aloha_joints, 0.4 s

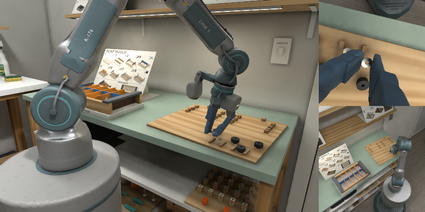R joints 62 24 111 12 55 -49, 288 -386 48, 8 21 -97, 34 91 23, 17. Torso joints 104. Base. Camera -437 -474 359, 89 34 -30, 35 -94 1
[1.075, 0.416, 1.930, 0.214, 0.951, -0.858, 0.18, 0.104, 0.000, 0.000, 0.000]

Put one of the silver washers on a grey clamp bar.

[0.937, 0.253, 2.110, 0.244, 0.914, -0.744, 0.15, 0.104, 0.000, 0.000, 0.000]
